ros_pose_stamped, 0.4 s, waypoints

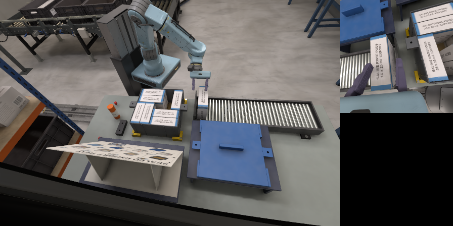R 516 -222 199, 29 -73 -62, -93 -36 0, 54. Base. Camera 773 -769 813, -38 46 -80, 85 51 -12
pose: {position: {x: 0.5164, y: -0.2217, z: 0.1985}, orientation: {x: 0.743, y: -0.508, z: 0.361, w: 0.245}}
gripper: {position: 0.0542}
base: {forward: 0.0000, left: 0.0000, turn_left: 0.000}

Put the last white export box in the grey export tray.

pose: {position: {x: 0.5335, y: -0.2125, z: 0.2005}, orientation: {x: 0.745, y: -0.506, z: 0.358, w: 0.248}}
base: {forward: 0.0001, left: 0.0000, turn_left: 0.000}
